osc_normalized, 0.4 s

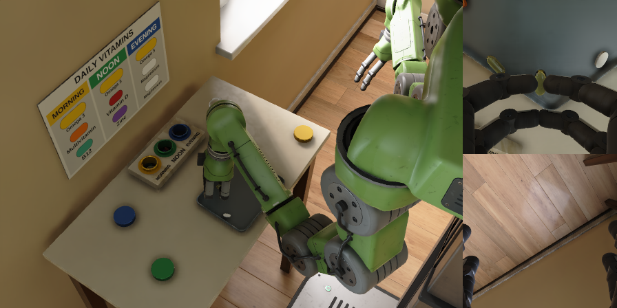R 269 -550 -7, 0 0 -100, 57 82 0, 126, tips 18 -74 147, 18 74 147, -18 74 147, -18 -74 147. L 450 79 35, 10 7 -99, -60 80 0, 4, tips 18 10 130, 18 -10 130, -18 -6 130, -18 6 130. Base. Camera 17 667 1144, 33 -50 -80, -84 -54 0

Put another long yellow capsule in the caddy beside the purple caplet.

[0.000, 0.000, 0.000, 0.000, 0.000, 0.000, -1.00, 0.000, 0.000, 0.000, 0.000, 0.000, 0.000, 0.000, 0.000, 0.000, 0.000, 0.000, 0.000, 0.623, -0.095, 0.079, 0.065, -0.076, -0.012, 1.00, 0.000, 0.000, 0.000, 0.000, 0.000, 0.000, 0.000, 0.000, 0.000, 0.000, 0.000, 0.000, 0.000, 0.000, 0.000]
